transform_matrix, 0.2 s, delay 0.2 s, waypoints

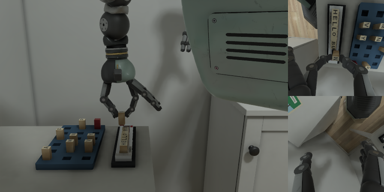R 412 -477 246, 0 0 -100, 0 100 0, 126, tips 0 -75 145, 23 74 147, 0 74 147, -23 74 147. L 440 -84 90, -7 -1 -100, 77 63 -6, 14, tips 0 16 146, 23 -103 128, 0 -16 148, -23 -103 129. Base. Camera -24 403 325, 59 -76 -27, -78 -62 1
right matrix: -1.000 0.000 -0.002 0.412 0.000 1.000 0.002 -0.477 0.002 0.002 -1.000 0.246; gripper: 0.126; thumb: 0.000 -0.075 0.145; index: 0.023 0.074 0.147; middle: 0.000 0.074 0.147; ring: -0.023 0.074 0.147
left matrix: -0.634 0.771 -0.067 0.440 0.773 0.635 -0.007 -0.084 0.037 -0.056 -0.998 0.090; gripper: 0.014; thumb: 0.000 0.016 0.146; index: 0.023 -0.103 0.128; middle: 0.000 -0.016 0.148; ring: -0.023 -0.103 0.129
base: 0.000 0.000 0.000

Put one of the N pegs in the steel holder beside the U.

right matrix: -1.000 0.000 -0.001 0.412 0.000 1.000 0.001 -0.477 0.001 0.001 -1.000 0.246
left matrix: -0.634 0.770 -0.069 0.432 0.772 0.635 -0.009 -0.092 0.036 -0.059 -0.998 0.089; gripper: 0.000; thumb: 0.000 0.012 0.145; index: 0.023 -0.103 0.129; middle: 0.000 -0.008 0.146; ring: -0.023 -0.104 0.129
base: 0.000 0.001 0.000
